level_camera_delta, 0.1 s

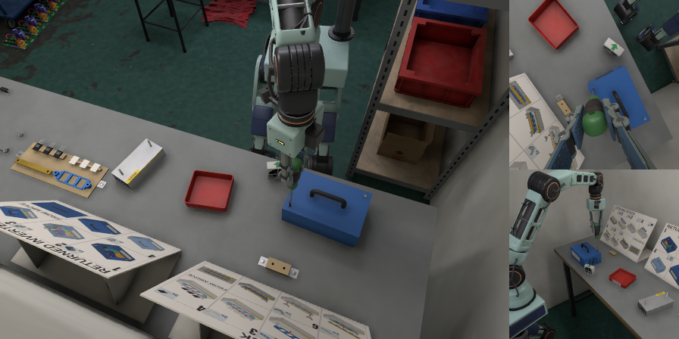R 49 632 394, 1 100 -1, 60 0 80, 30. Base. Camera 875, -5 84 53, 100 5 0

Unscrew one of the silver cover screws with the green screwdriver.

R499503501500445501470 B500500500
